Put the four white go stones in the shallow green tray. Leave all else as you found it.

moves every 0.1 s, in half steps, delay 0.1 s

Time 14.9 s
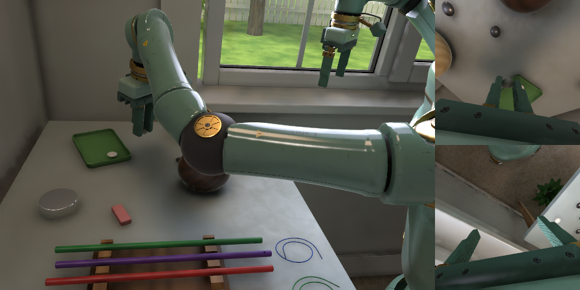C528 R577567474500600500442500418110e634517519 L462590433487599509444500417021e505561372

L399520545519496531500
L410534538518496529500
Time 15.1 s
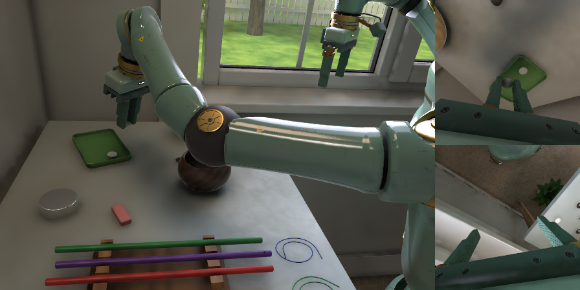C528 R576567474500600500442500418110e634517519 L454590437479597514445500416020e506561374

L427542531513498523500
L451548520510500516500
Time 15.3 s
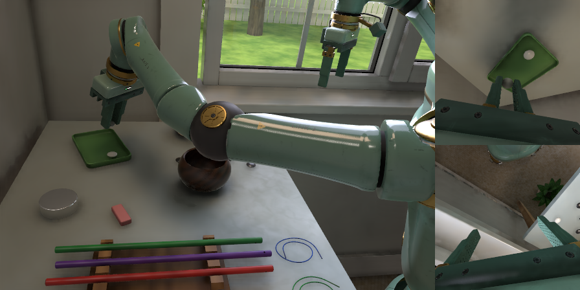C528 R576567474500600500442500418110e634517519 L442595442468593520447500415020e508561380

L475546513505500510500
L488538505
